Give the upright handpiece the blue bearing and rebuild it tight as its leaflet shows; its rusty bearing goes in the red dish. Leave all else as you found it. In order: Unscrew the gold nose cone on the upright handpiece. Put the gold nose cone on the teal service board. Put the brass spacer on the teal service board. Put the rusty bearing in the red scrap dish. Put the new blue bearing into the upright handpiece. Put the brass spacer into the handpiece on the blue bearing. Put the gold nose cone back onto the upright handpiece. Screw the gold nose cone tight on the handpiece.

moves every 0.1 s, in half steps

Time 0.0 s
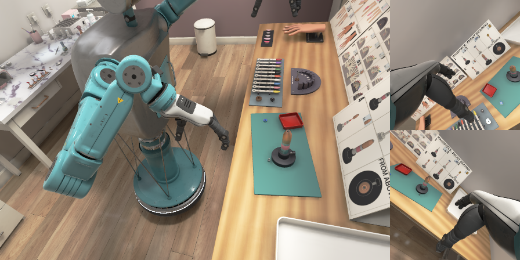C545 R488609345500600500596500473096t515488623i521606624m504606625e414606325 L550576436500600500404500527096t515512623i523394624m506394625e513560507

hold
hold
Li501500500
Li502500500m501500500
Li502500500m502500500
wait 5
B503500496
B510499485
B520497471
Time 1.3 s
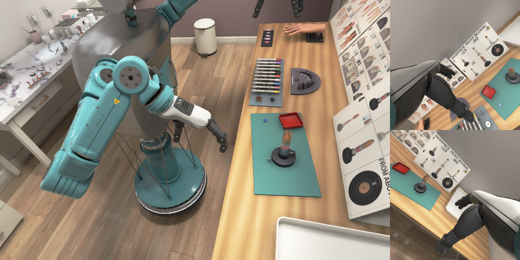C545 R487609342500600500596500470096t515488623i521606624m504606625e413606324 L551576431500600500404500530096t515512623i523394624m506394625e516560505

B530495457
B538493446
B543492438
B546491432
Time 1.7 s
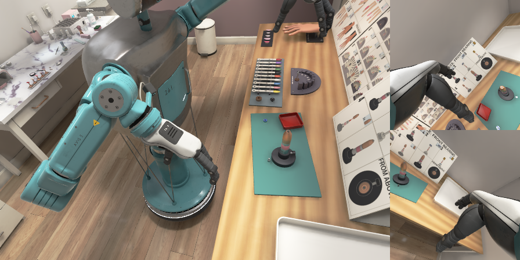C545 R480609322500600500589500454096t515488623i521606624m504606625e405606318 L559576398500600500411500546096t515512623i523394624m506394625e535560480

B548491429
B548491430
B545492434
B540493441
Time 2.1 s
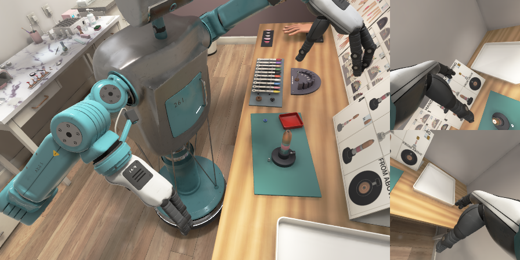C545 R468609300500600500577500436096t515488623i521606624m504606625e392606313 L561577358500600500423500564096t515512623i523394624m506394625e554560442

B534494451
B526495462
B516497475
B506499490
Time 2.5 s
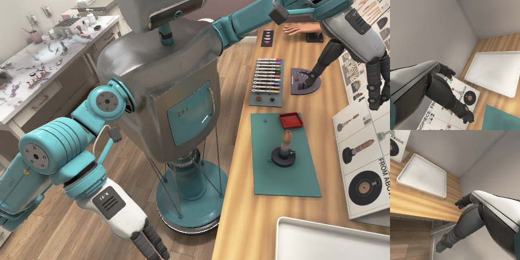C545 R459610290500600500570500429096t515488623i521606624m504606625e385606311 L558577338500600500430500571096t515512623i523394624m506394625e562560419

hold
hold
hold
hold
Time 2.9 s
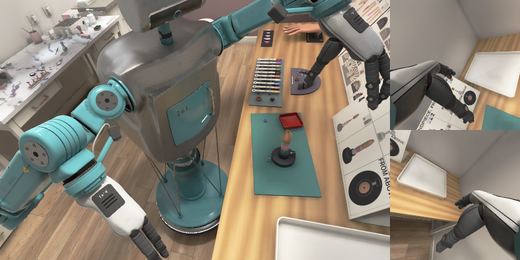C545 R459609291500600500570500429096t515488623i521606624m504606625e385606311 L558576339500600500430500571096t515512623i523394624m506394625e562560419

hold
hold
R500498500 L500498500
R500488500e496486502 L498488500e500502494
R498476502e494472504 L498474502e497496490
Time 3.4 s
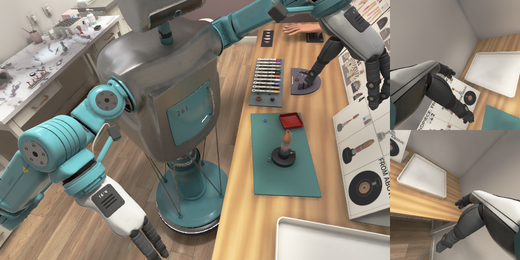C545 R459608291500600500570500429096t515488623i521606624m504606625e385605311 L558575339500600500430500571096t515512623i523394624m506394625e562560419

R498462502e496462506 L498462502e494486492
R498454502e500458504 L498454502e488476493
R500446500e506458502 L498446500500500498500e484468493
R500442500e512458499 L498444500e482466493
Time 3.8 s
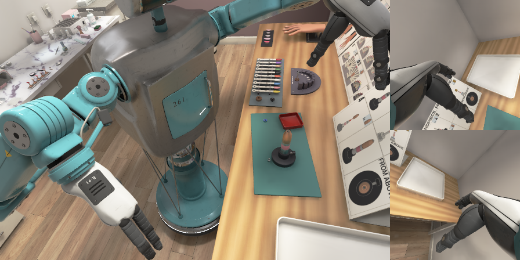C545 R459598292500600500570500429096t515488623i521606624m504606625e385596311 L557565339500600500430500571096t515512623i523394624m506394625e559555417

R500446500e508458500 L500448500e482464495
R500458500e502462504 L500458500e486468497
R502462500e500462506 L500460500e488468499
R500456500e500458504 L500456500e486464499
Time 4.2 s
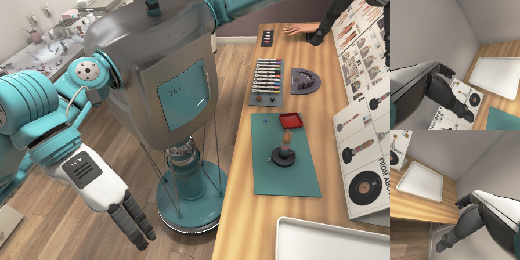C545 R459588292500600500570500429096t515488623i521606624m504606625e387587312 L557555339501600500430501571096t515512623i523394624m506394625e555547416

R500458500498500498500e502462504 L500458500e488466499
R500462500e500464504 L500462498e488468499
R502464500500500500500e500464504 L502464498e490470499
R500460498e502460504 L502462500e490468499
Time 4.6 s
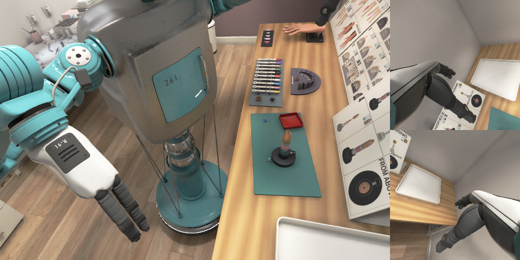C545 R459579292500600500570499429096t515488623i521606624m504606625e387579312 L557546339501600500430501571096t515512623i523394624m506394625e553540415

R500456498e502458504 L502458500e488464497
R500456500e504458502 L500458498e486464495
R502460500e502460502 L500460498e486468495
R502466498e502464502 L502466498500500502500e488474495
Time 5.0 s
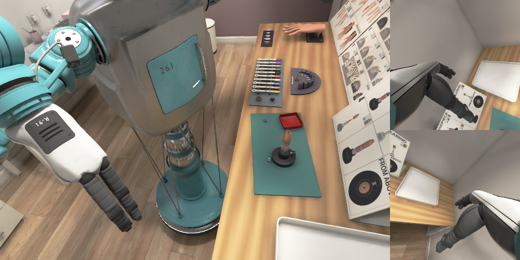C545 R459570291500600500570500429096t515488623i521606624m504606625e388570313 L558537339501600500430501571096t515512623i523394624m506394625e550532414

R502474498e498470504 L502476498e492482495
Re494476506 L502486498e498492494
Le500502496
L500500500
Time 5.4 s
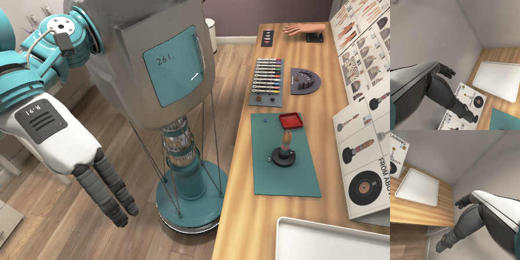C545 R459567291500600500570500429096t515488623i521606624m504606625e387565314 L558534339500600500430500571096t515512623i523394624m506394625e549530413

R500498500
hold
hold
R515512515504500498500t500501500i500499500 L497520510500508500500t500495501i501509501m500506500
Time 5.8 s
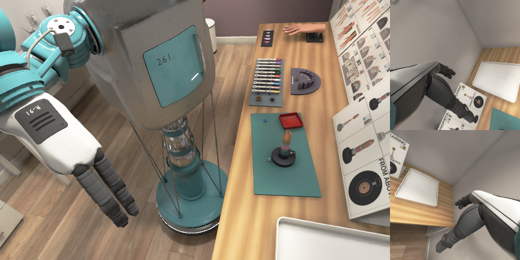C545 R459567291500600500570499429096t515488623i521606624m504606625e387565314 L558534339500600500430500571096t515512623i523394624m506394625e549530413

R532528530508500494500t500508503i500495502m500497501 L497546522500520500500t500489501i501514501m500511500e552538535
R553544547511498489500t500501501i500499501m500498500 L500574536500532500500t500489501i500514501m500512500e574554556
R566554558513498485500t500501500i500499500m500497500 L497594546500540500500t500487500i500511500m500512500e574570565
R570562566515498483500 L493606551502544500500t500488500i500511500m500512500
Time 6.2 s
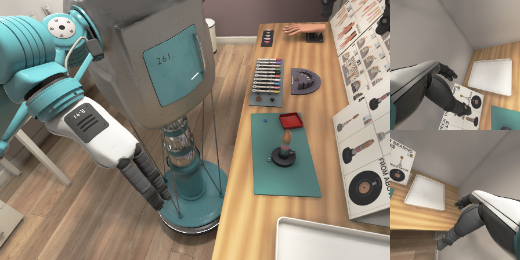C545 R470575301508599507571500429096t515491624i521603625m504604626e389570314 L557548346501600499446501584076t515500624i524410626m506407625e562542423

R572566568515498481500 L493610549502546502500t500488500i500511500m500512500
R572568566515498481500 L495612546500548502500t500488500i500511500m500512500
R572570566517498481500 L495612546500548502500t500489500i500505500m500511500
R570570566517498481500 L495612546502548502500t500496500i500505500m500505500
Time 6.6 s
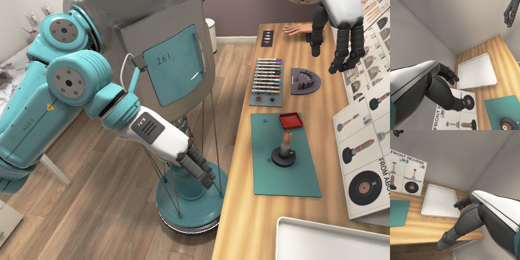C545 R486590315521596519572498430095t515491624i521599626m504603625e396582316 L556572356501600500478501598047t515485624i524423626m506422625e571562438

R570570566517498481500 L495612542502548502500t500497500m500504500
R570572564517498481500 L495612540500548500500t500501500i500501500m501500500
R568576562517498479500 L494614538500548500500t500493499i500504499m500505499
R568578562519498479500 L496614538500548502500t500499500i500501500m500501500
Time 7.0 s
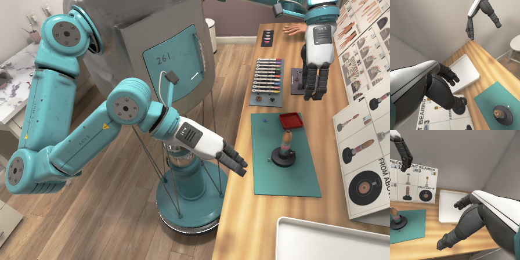C545 R502606330534589531572497431094t515491624i521599626m504603625e403597322 L555597365501600500514500599042t515482624i524426625m506425625e572578453

R566578562519498479500 L496614536500548502500t500495499i500503499m500503499
R566580560517498479500 L496614532500548500500t500501500i500499500m500499500
R566582560519498479500 L496612530502544500500
R564586558519498477500 L498600526502526500500
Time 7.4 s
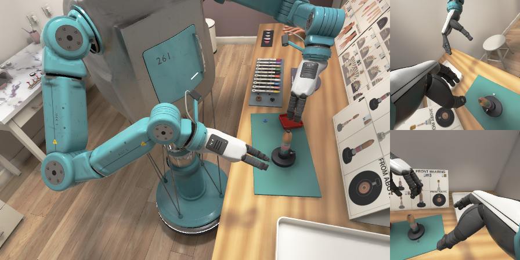C545 R517622344546577544573495432095t515491624i521599626m504603625e408612335 L554621372500600500547500588038t515480624i524427625m506427625e569588461

R562588556519498477500 L499584522
R560590554519498477500 L499562516
R560592554519498477500 L499540510
R559594552519498479500 L500520504
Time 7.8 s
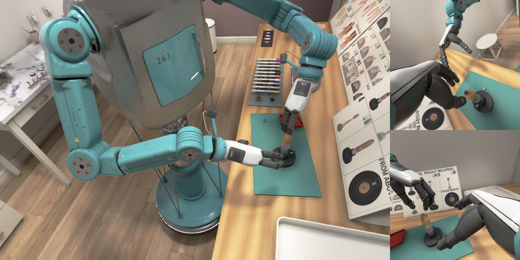C545 R530641357556562555573493433095t515491624i521599626m504603625e413622349 L553635376500600500550500586039t515481624i524426625m506426625e567593466

R557592549517500481500 L500506500500502500500
R549584543509500487500
R540572536
R530552524 L500498500500498500500
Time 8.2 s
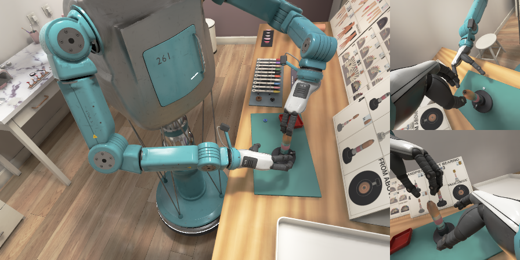C545 R541658367561551560573491433095t515491624i521599626m504603625e423624355 L553636376500600500551500586039t515481624i524426625m506426625e567593466

R519534515
R510518505
R502506500500502502500
R500500500
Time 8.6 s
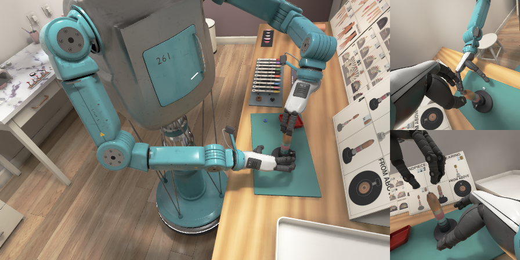C545 R544663369561552560573491432095t515491624i521599626m504603625e426625357 L553636376500600500551500586039t515481624i524426625m506426625e567593466

R500500500500500500500
hold
hold
hold
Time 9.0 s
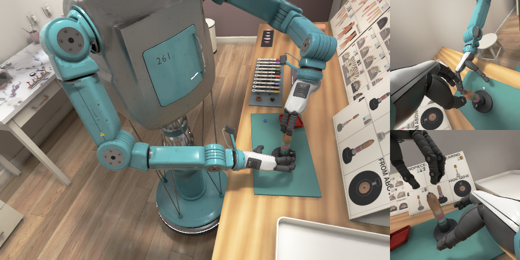C545 R544663369561552560573491432095t515491624i521599626m504603625e426625357 L553636376500600500551500586039t515481624i524426625m506426625e567593466

R507514510
R515526519
R521530523
R521530521
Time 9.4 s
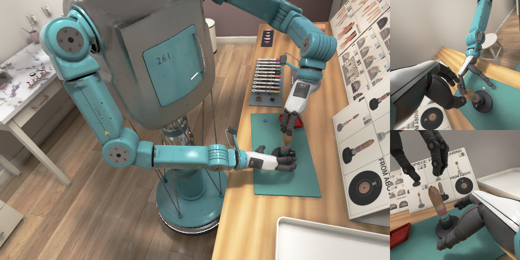C545 R547667372561551560573492432095t515491624i521599626m504603625e430625359 L553636376500600500550500586039t515481624i524426625m506426625e567593466

R519528519
R517526517
R515522515
R513518511
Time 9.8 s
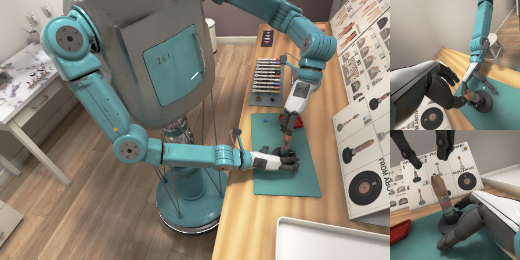C545 R550673376561552560573491432095t515491624i521599626m504603625e437624361 L553636376500600500551500586039t515481624i524426625m506426625e567593466

R506510508
R502504502
hold
hold
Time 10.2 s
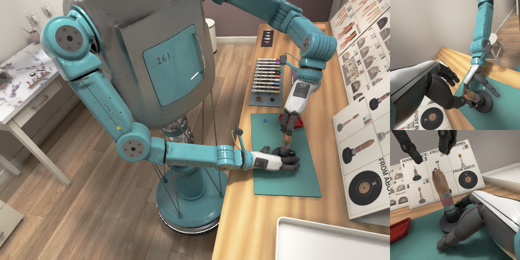C545 R551674377561552560573491432095t515491624i521599626m504603625e439623362 L553636376500600500551500586039t515481624i524426625m506426625e567593466

Rt500506501i500503499m500498500 L500502500500516500500t500498500i500502500m500502500
Rt500508501i500501499m500495500 L500502500500534500500t500496500i500501500m500501500
Ri500501499 L500504500500552500500t501487498i499506499m500505499
Rt500505500m500495500 L500506500500566500500t500498500i500501500m500501500
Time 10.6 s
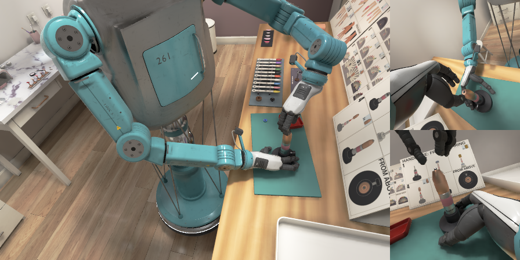C545 R551674377561552560573491432084t515498625i521596627m504599625e439623362 L553637376500600500573500568029t516473623i523430625m506429624e567593461

Rt500504500m500495500 L500504500500574500500t500490498i499506499m500506499
Rt500504500m500501500 L498504500500576500500t499505501i500498501m500499501
R498504500t500504500i500508498m500501500 L500506500500576498500
R498508500t500504500 L500506500500576498500i501497501
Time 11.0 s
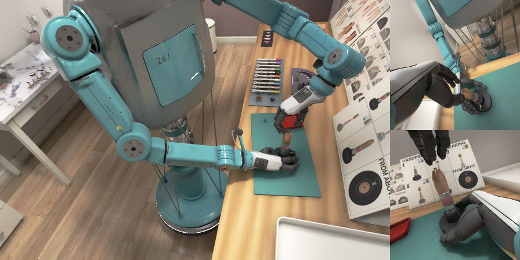C545 R551675377562552560573491432081t515503625i521599626m504599625e439623362 L553638376500600500598500518031t515476624i523429625m506429625e565590447

Rt500504500 L500504500500574500500
Rt500504500 L500504500500574500500
L500506500500576498500t500501500
Rt499504500 L498506500500576498500e484466439
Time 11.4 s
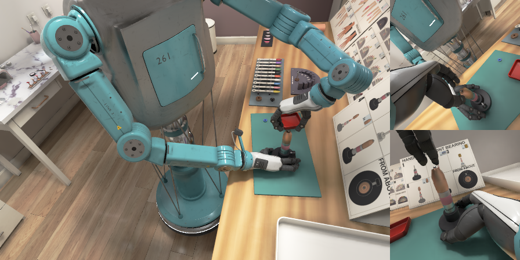C545 R551675377562551560573491432080t516506625i521603625m505599625e439623362 L553639376500600499593500463033t515477624i524429626m506429625e561586433

Rt499504500 L498504500502574498500e489456445
L502504500502572498500e487454449
Ri500497501m499498500 L502504500500564500500e485462459
Rt500516499i500489503m499493500 L502506500500552500500
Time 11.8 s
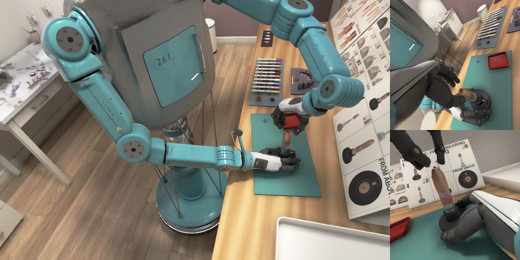C545 R551675377562551560573491432078t516508625i521602626m505600625e439624362 L553640376500600500563500423034t515478624i524429626m506429625e558577422

Rt501529496i500481504m499489500 L500512500500532500500
Rt501532494i500480503m500487500 L498518500500516500500
Rt501533494i499482502m500485500 L500526500
Rt502533493i498483501m500483500 L500530500500502498500
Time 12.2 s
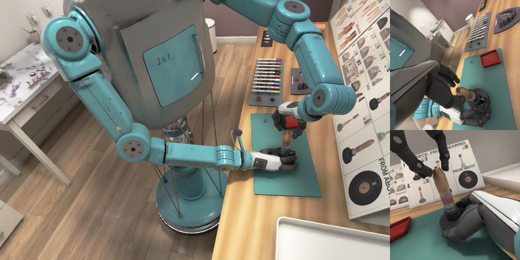C545 R551675377562551559573491432068t515512625i523590628m504599625e438624362 L553644376500600500554500416034t515478624i524429626m506429625e556578420

Ri497489500m500482499 L502532500
L502528498
L500518498
L500506500
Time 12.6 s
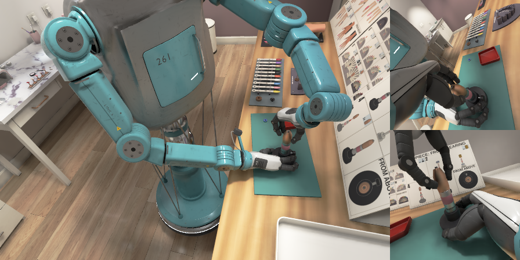C545 R551675377562551560573490432067t515512625i523590628m503599625e438624362 L553649376501600500554500416034t515478624i524429626m506429625e553580418

hold
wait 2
Rt503532493m502481499
L502500502
hold
